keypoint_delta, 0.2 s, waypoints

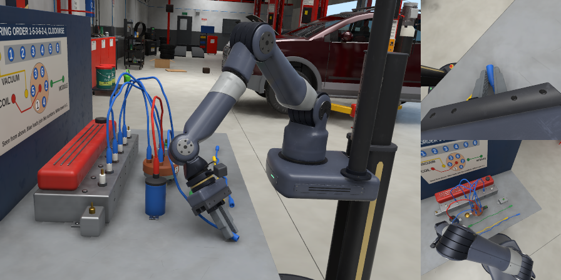R 75 453 822, 55 77 -31, -50 1 -86, 14. Base. Camera 1293, 2 27 96, 100 -6 0

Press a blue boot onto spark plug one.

R500500500493500489507500512 B500500500
